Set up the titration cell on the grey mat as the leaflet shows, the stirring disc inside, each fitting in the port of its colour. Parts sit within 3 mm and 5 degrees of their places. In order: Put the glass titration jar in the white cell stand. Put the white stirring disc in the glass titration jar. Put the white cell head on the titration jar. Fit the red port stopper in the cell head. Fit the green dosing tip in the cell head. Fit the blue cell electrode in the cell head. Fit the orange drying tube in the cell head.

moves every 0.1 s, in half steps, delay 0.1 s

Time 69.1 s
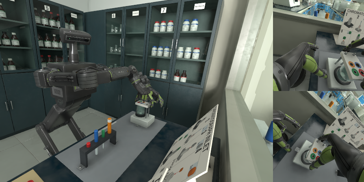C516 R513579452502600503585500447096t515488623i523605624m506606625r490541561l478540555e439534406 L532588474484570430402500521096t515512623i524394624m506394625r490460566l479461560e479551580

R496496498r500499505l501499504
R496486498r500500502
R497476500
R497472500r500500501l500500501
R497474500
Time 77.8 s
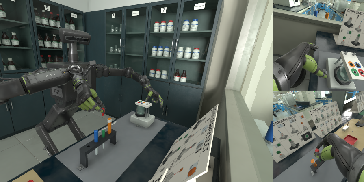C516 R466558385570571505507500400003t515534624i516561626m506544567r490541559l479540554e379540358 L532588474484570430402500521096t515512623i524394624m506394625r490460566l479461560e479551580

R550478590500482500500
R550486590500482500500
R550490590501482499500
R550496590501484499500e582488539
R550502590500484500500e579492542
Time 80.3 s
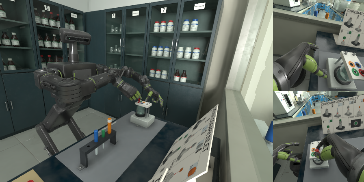C516 R504571453557571543561499420003t515534624i516561626m506544567r490541559l479540554e427544385 L532588474484570430402500521096t515512623i524394624m506394625r490460566l479461560e479551580

R497510500
R497508497
R497508497t502506498r500501499l500501499
R497508500
R497508500
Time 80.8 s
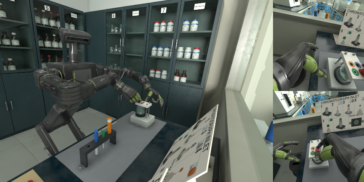C516 R504574453557571543561499420003t516534624i516561626m506544567r490542559l478541553e427546385 L532588474484570430402500521096t515512623i524394624m506394625r490460566l479461560e479551580

hold
Rt500505499
Rt500504499i500495499r500500501l501499501
Rm500500501
hold
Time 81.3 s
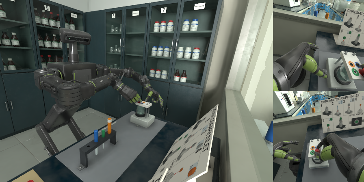C516 R504575453557571543561499420004t516534624i515561626m506544567r490542559l479540554e427547385 L532588474484570430402500521096t515512623i524394624m506394625r490460566l479461560e479551580

Rr499500501
R497500497
hold
hold
R496498498
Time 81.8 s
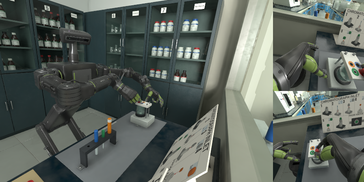C516 R504575453557571543561499420004t516534624i515561626m506544568r490542560l479540554e427547385 L532588474484570430402500521096t515512623i524394624m506394625r490460566l479461560e479551580

hold
hold
Rt500502499i500498499
Rt500501500i500499500
Rt500498500i500502500
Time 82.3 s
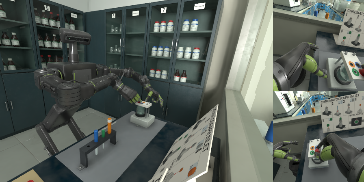C516 R504575453557571543561499420004t516533624i515561626m506544568r490542560l479540554e427547385 L532588474484570430402500521096t515512623i524394624m506394625r490460566l479461560e479551580

Rt500496500i499504500
Rt500493500i500506500m500500502r500500502l500500501
Rr500499503l500500502
Rt499497500i500503500m500501503r500498503l500500503
Rm500500502r500499503l500500502
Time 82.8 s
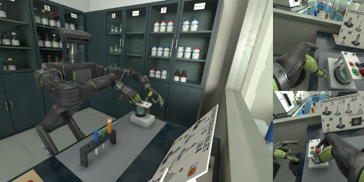C516 R504575453557571543561499420014t515526624i515567626m506544570r490540563l478540557e427547385 L532588474484570430402500522096t515512623i524394624m506394625r490460566l479461560e479551580

Rm500500502l500500502
Ri500499500m500500502r500500502
Rm500500502r500500502
Rm500500502l501500501
Rm500500502
R492486494499492501500
R484466485495482507500l500499501
R469452469491474511500e459458459 Le500500500
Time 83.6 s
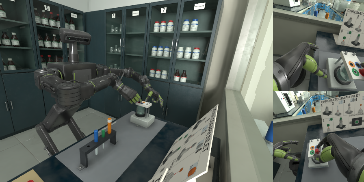C516 R503573452554572544564499423014t515527624i515567626m507544574r490540566l479540559e424545382 L532588474484570430402500521096t515512623i524394624m506394625r490460566l479461560e479551580

R451452453490470512500e439458442
R437458438490470509500e421470434
R434466431490472509500e412480437
R434476425490474509500e405484444
R438482421490476507500
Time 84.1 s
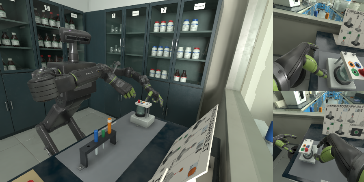C516 R489563437534581548582500442014t515527624i515567626m507544574r490540566l478539560e403537366 L531588474484570430402500522096t515512623i524394624m506394625r490460566l479461560e479551580

R444486418491478505500
R448490414490478507500
R451496412490476507500
R456500408491476505500
R462506405488478505500e427506488
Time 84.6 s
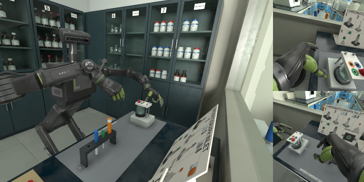C516 R474560414520586546592500461014t515527624i515567626m507544574r490540566l478539560e378539358 L531588474484570430402500521096t515512623i524394624m506394625r490460566l479461560e479551580

R467508405488476505500
R474514407487474504500
R478526406487474504500
R484534412486472502500
R489544423484470501500
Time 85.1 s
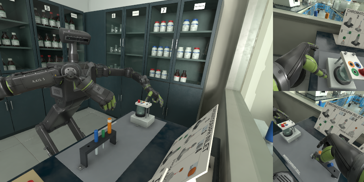C516 R466566387507592540599500483014t515527624i515567626m507544574r490540566l478539560e366542357 L531588474484570430402500521096t515512623i524394624m506394625r490460566l479461560e479551580

R494550443484472501500
R496550469487474501500
R498536489490482501500
R499516499
hold
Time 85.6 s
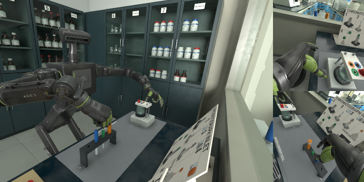C516 R465578376498595530600500504014t515527624i515567626m507544574r490540566l478539560e367545357 L531588474484570430402500521096t515512623i524394624m506394625r490460566l479461560e479551580

hold
hold
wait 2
R500498503
hold
hold
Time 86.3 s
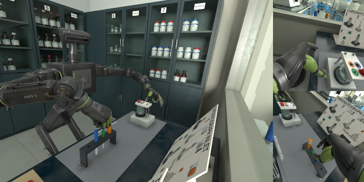C516 R465578376498596530600500504014t515527624i515567626m507544574r490540566l478539560e367545357 L531588474484570430402500521096t515512623i524394624m506394625r490460566l479461560e479551580

hold
R497514506
R497530511
R497536514
R497532511
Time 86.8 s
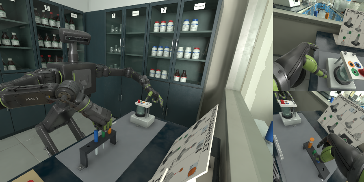C516 R465583378498596530600501504014t515527624i515567626m507544574r490540566l478539560e367547357 L531588474484570430402500521096t515512623i524394624m506394625r490460566l479461560e479551580

R498518507
hold
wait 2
Rt500505500i500494500
hold
Rt500505500i500493500
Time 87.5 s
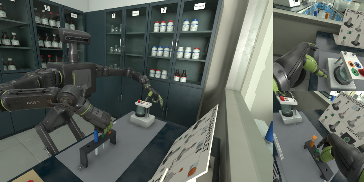C516 R465586379498596530600500504010t515529624i515564626m507544574r490540566l478539560e366548357 L531588474484570430402500521096t515512623i524394624m506394625r490460566l479461560e479551580

Rt500505500i501493500
Rt500504500i501493500
Rt500504500
Rt500504499i500494498r500500499l501500499
Rt501506498i501493497m500500497r500500497l501500497
